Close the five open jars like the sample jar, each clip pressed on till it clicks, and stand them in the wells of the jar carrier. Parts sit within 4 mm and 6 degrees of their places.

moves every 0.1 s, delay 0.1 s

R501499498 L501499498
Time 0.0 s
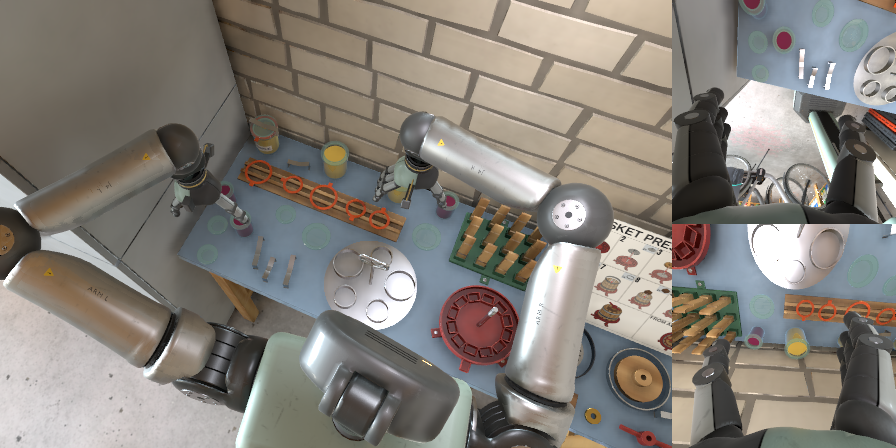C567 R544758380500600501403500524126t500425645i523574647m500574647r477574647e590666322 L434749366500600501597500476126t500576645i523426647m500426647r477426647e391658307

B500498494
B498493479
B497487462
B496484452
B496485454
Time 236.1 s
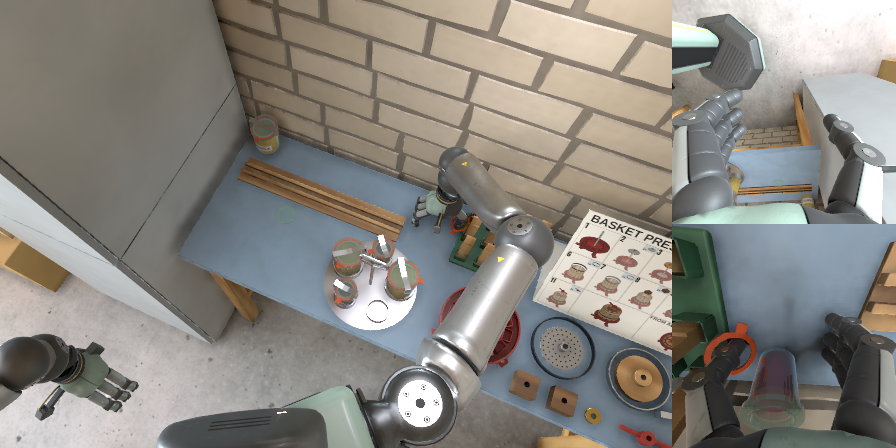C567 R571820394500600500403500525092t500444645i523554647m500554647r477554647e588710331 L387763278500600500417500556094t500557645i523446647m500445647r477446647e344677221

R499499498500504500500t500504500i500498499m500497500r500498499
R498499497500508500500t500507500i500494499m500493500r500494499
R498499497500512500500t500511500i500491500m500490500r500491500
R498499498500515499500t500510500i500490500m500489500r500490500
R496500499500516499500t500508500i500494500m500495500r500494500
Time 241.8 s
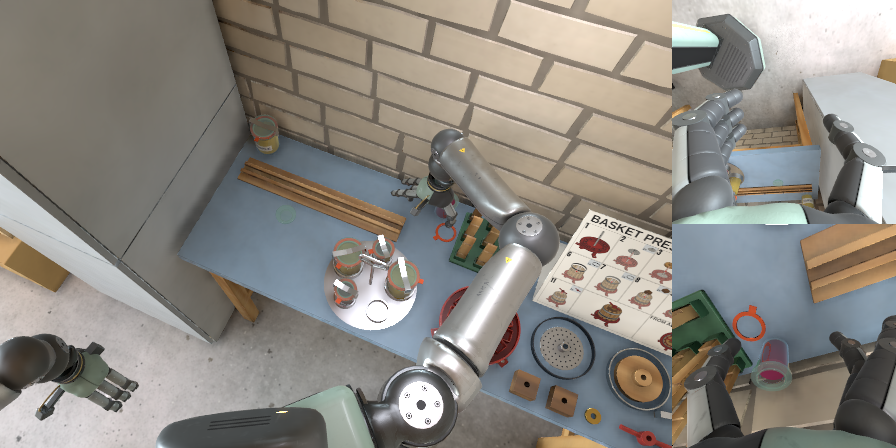C567 R564805395500600500422500562102t500440645i523603629m500560647r477603629e589707330 L387763278500600500417500556094t500557645i523446647m500445647r477446647e344677221

R501500499t500506500m500489500
R501500499t500506500m500489499
R501500498t500507500m500489494
R501500498t500508499m500489489
R502500498t500508498m500489486
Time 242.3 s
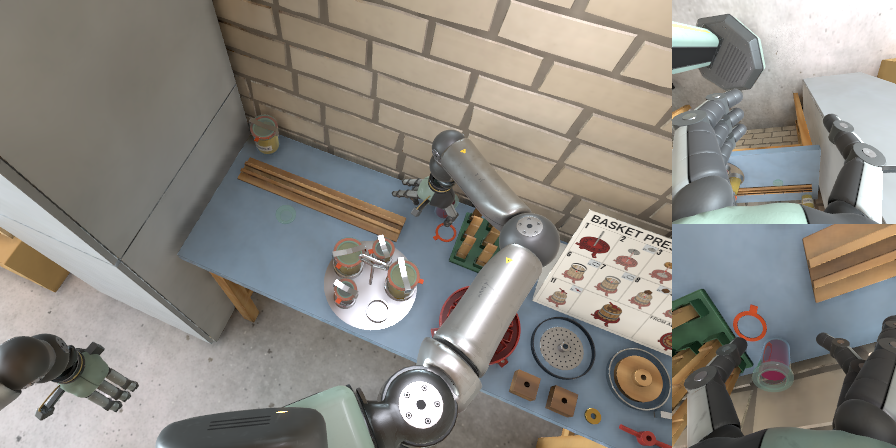C567 R565806394500600500422500562079t500447645i523603629m500544645r477603629e589707330 L387763278500600500417500556094t500557645i523446647m500445647r477446647e344677221

R502500498t500509495m500490489
R502501498t500509493m500490494
R502501498t500509490m500490498
R502501497t500509487m500497499
R502501497t500509490m500496499
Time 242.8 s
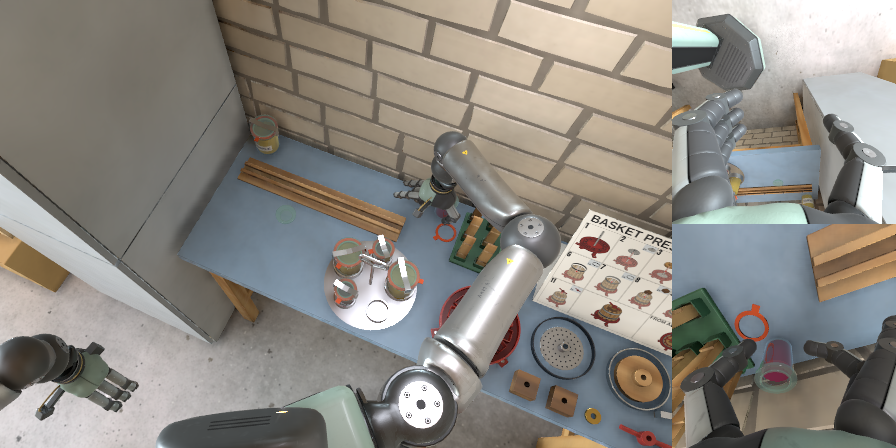C567 R566807394500600500422500562052t500459640i523603629m500529631r477603629e589707330 L387763278500600500417500556094t500557645i523446647m500445647r477446647e344677221

R502501497t500508494
R503501498t500507498
R503501498t500506500
R503501497t500496503i500499501m500497500r500499501e500497502
R503502497t500503500i500501500m500499500r500500499
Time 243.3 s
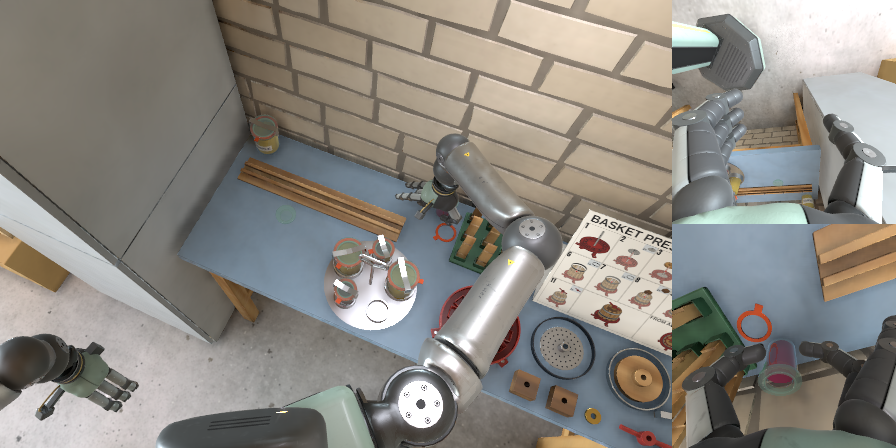C567 R567808393500600500422500562034t500472628i523603629m500524630r477603629e590708329 L387763278500600500417500556094t500557645i523446647m500445647r477446647e344677221

R503501498t500503500
R503502497r500501499
R503502497r500504497
R504502497r500504496
R504502497r500502498
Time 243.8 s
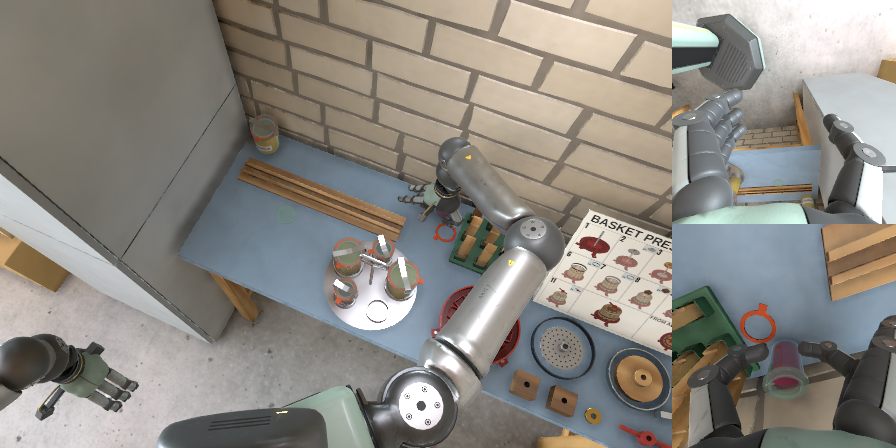C567 R569810392500600500422500562030t500475629i523602630m500522630r477601631e591707328 L388763278500600500417500556094t500557645i523446647m500445647r477446647e344677221

R503502498
R502501498
R502500498
R501500498
hold
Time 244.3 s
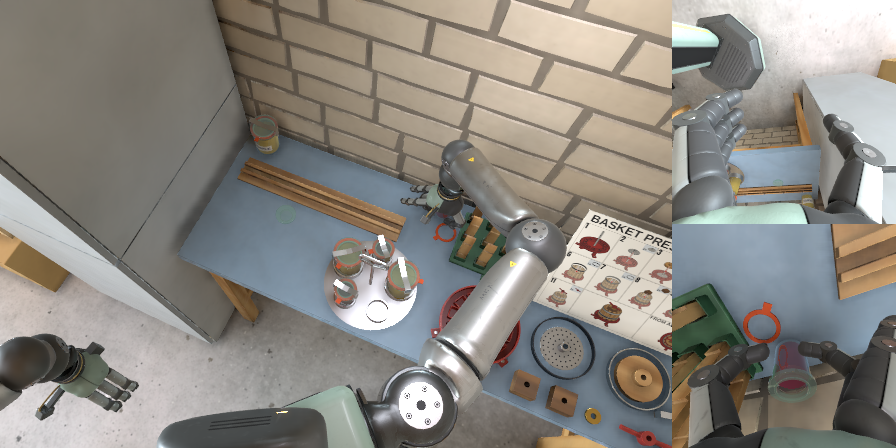C567 R571811392500600500422500562029t500475629i523602630m500522630r477603629e592708328 L387763278500600500417500556094t500557645i523446647m500445647r477446647e344677221

hold
hold
R499505499500498500500
R499513499500497500500
R500518499500498500500
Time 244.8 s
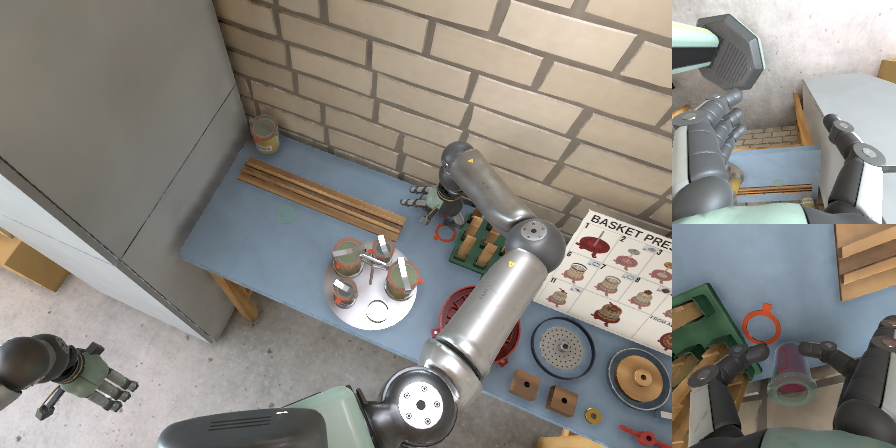C567 R571812392500600500421500561029t500475629i523602630m500522630r477603629e591708328 L388763278500600500417500556094t500557645i523446647m500445647r477446647e344677221

R500520499
R500519499
R500516499
R499511499
R500507498
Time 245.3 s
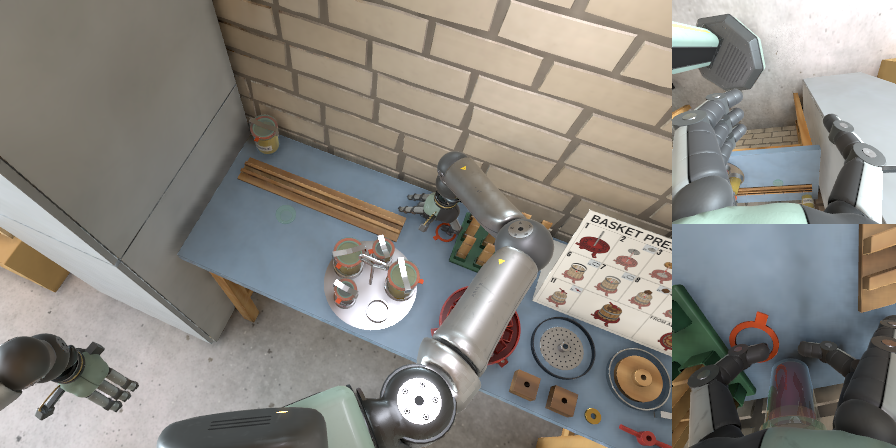C567 R571823392500600500420500560029t500475629i523602630m500522630r477603629e588713330 L388763278500600500417500556094t500557645i523446647m500445647r477446647e344677221

R500503499
hold
Rm500501501
hold
Rt500501500i500501499m500499501
Rt500505500m500496501
R500501499
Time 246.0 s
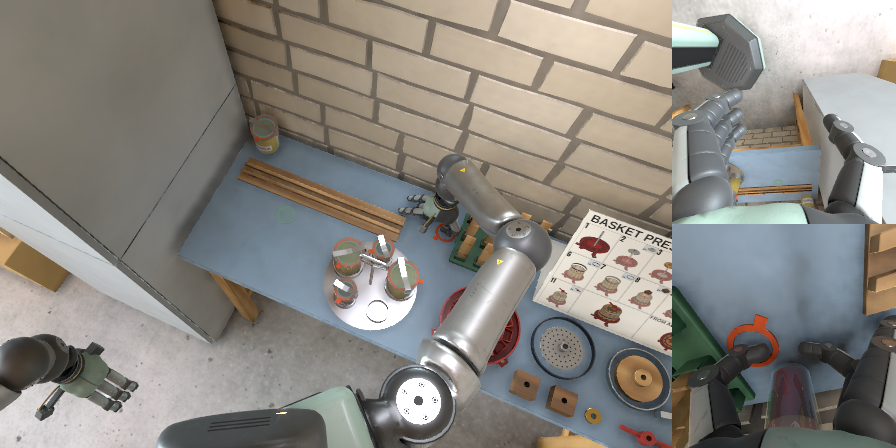C567 R571824392500600500420500560029t500475629i523602630m500522630r477603629e588714330 L387763278500600500417500556094t500557645i523446647m500445647r477446647e344677221

Rm500496500
Rt500503500m500496500
Rt500503500m500496500
Rm500496501
R500501498t500503501m500496501
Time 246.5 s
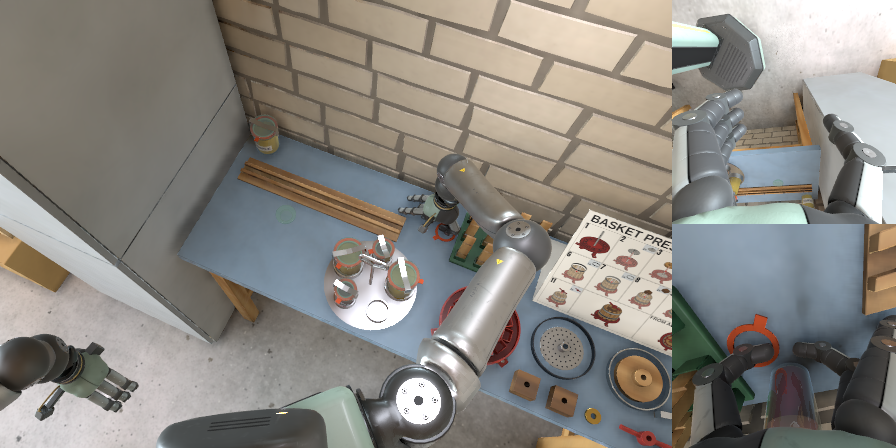C567 R571824392500600500420500560018t500481628i523602630m500516630r477603629e588714330 L387763278500600500417500556094t500557645i523446647m500445647r477446647e344677221

Rt500503501m500496501
Rt500504500m500496500
Rt500504500m500495500
Rt500504500m500495500
Rt500504500
